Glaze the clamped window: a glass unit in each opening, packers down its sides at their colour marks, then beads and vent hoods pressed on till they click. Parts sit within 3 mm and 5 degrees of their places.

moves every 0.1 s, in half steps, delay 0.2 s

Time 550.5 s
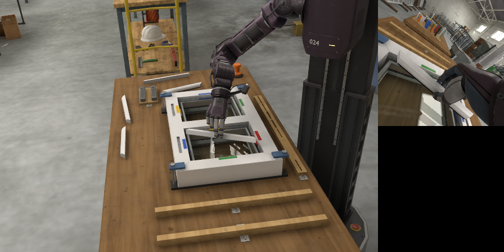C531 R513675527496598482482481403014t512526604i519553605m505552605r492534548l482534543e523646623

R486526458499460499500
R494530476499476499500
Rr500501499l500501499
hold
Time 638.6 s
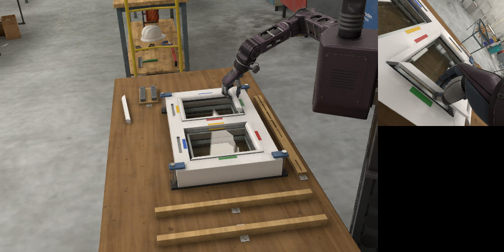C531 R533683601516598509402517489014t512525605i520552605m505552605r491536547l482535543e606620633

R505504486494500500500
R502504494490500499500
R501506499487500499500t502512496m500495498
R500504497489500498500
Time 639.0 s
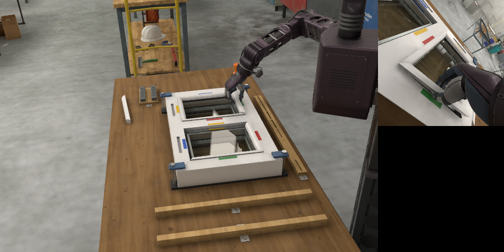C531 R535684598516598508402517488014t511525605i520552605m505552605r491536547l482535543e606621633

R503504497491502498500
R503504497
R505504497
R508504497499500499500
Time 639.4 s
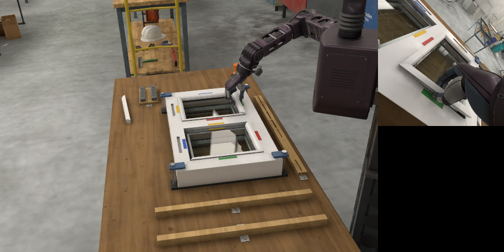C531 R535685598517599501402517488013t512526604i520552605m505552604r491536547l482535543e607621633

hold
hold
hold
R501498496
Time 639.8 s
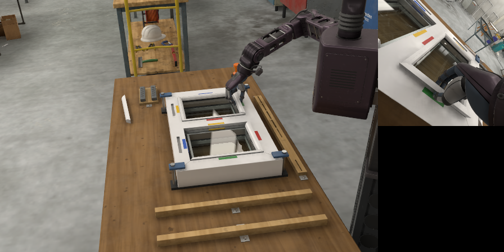C531 R535685598517598500402517488014t512526604i520552605m505552605r491536547l482535543e608621633

hold
Rt502510497
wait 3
R501498496
hold
Rt502507498i499496499m500496499
Rt500502500i500499500m500499500
Rt500499500i500501500m500501500
Rt500497500i500503500m500503500
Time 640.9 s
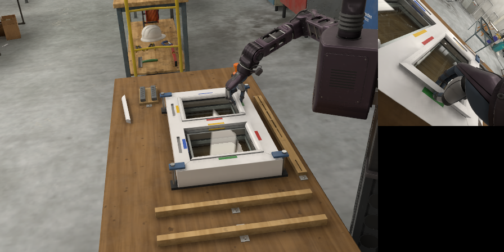C531 R535685598517598500402517488015t512526604i520553605m505553605r491536547l482535543e607621633

Rt500495500i500505500m500506500
Rt500494500i500507500m500507500r500500503l501498502
R500500500i500505500m500505500r500498505l500499505
Ri500502500m500502500r500499503l500499503
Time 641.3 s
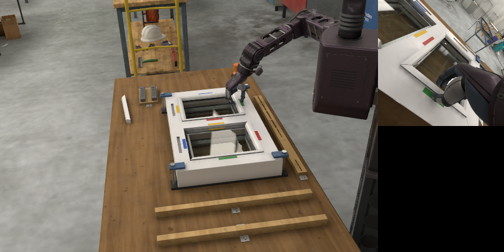C531 R535685598517598500402517488027t512520604i520559605m505560605r491536549l482533544e607621633

Rr500499504l500500502
Rt501499500r500499504l500500501
R500496497500500503500
R503490497501500511500l500500501
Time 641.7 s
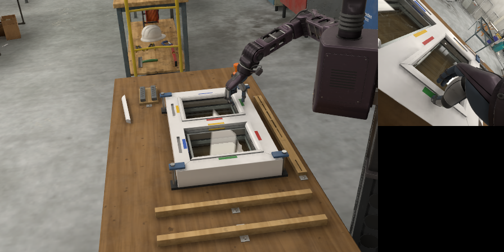C531 R535685598517598500402517488030t512518604i520560605m505561605r491534554l482533547e608621633

R505482497500500521500l501500501
R503480497500500524500l501500501
R494482498501500523500l501500501
R477494499501500514500l500500501
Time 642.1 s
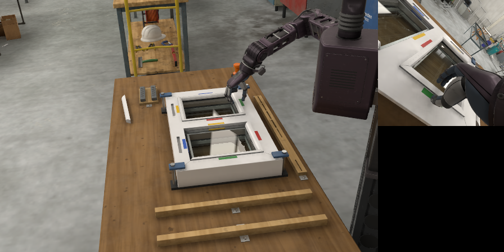C531 R536683598506600500401506488030t513518604i520560605m505561605r491534555l482533548e613621633

R469504499l500500501
R477516499l500500501
R491520498
R500522497
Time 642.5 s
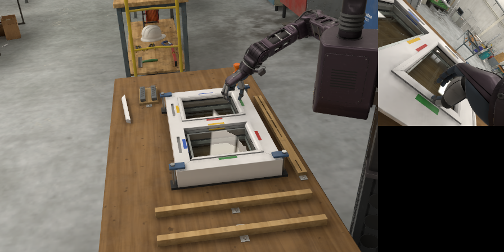C531 R531683598500600500401500488030t513518604i520560605m505561605r491534555l482533549e611622633

R501526499
R500528500
Rt501501501
hold
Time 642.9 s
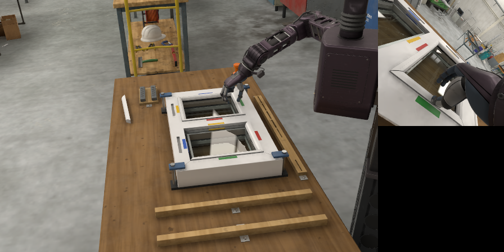C531 R531684598500600500401500488030t512518603i520560605m505561605r491534555l482533550e610623633

Rt502501502
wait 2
R500522503
R500506503499500504500t503500501
R499484504499504510500t502502500m500499500
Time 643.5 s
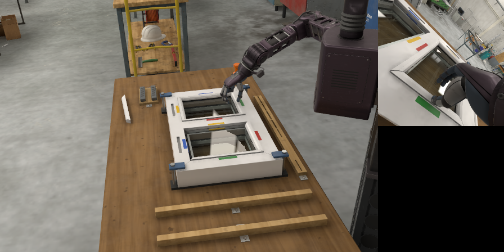C531 R531684598500600500401500488030t511518605i520560605m505561605r491534555l482533550e610623633

R491460519497516524500t501500500i500499500
R484444536498530536500
R472456558500548530500
R459478573502560515500t499500500
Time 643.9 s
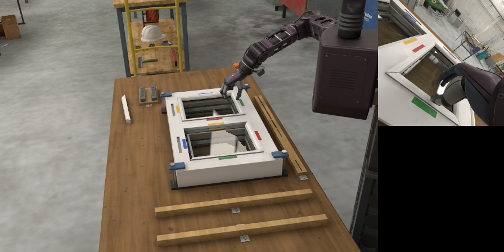C531 R529679601491600499401491494028t513519605i520560605m505560605r491534555l482533550e616622633

R448494585502570504500e456508498
R446500588500570500500
R447500587500570500500
R450498584500570500500
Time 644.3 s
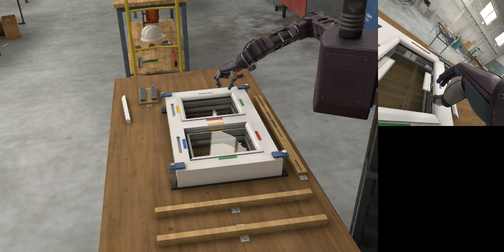C531 R521675616482598506408481534028t513519605i520559605m505560605r491534555l482533550e610624633

R450498584503572500500
R448498585503570500500
R447500587501570499500e408504472
R448506585501570499500e399488464
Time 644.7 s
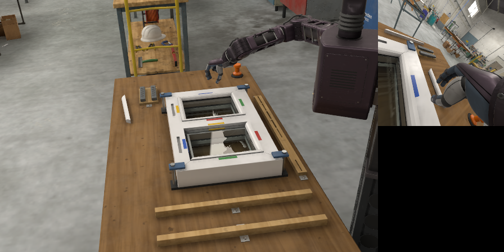C531 R511675634487598514434481573028t513519605i520559605m505560605r491534555l482533550e595627630

R451522582501570499500e391486451
R455540575501562499500e390504437
R469562550501542499500e413528439
R487574523503522500500e446542452
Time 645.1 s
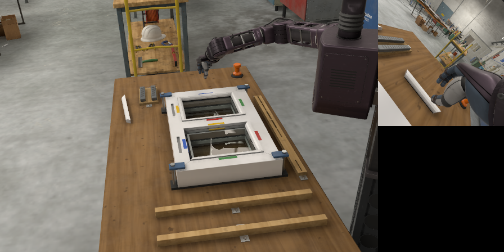C531 R501678651495598518474482595028t513519605i520559605m505560605r491534555l482533550e575626621

R499572504e477538469
R501558499
R501534496
hold
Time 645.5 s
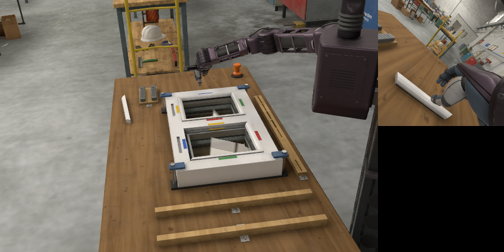C531 R498692656498598519488481597028t513519605i520559605m505560605r491534555l482533550e567633613

R501500499500500500500
hold
hold
R500518497
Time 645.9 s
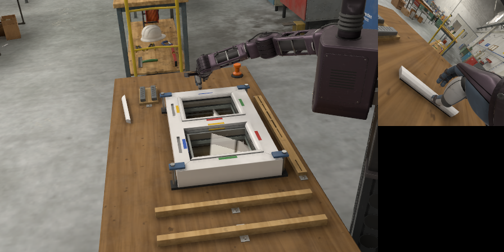C531 R498695656498598519488481597028t513519605i520559605m505560605r491534555l482533550e567634613

R501536499
R501542499
R501532499
R503518497
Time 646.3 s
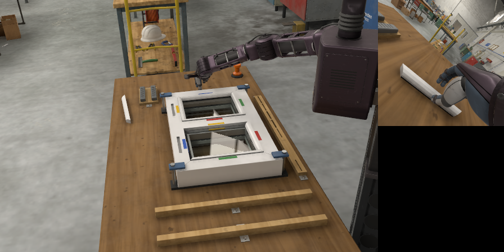C531 R498699656498598519488481597028t513519605i520559605m505560605r491534555l482533550e565638610

R501506496
hold
Rt500498500
hold
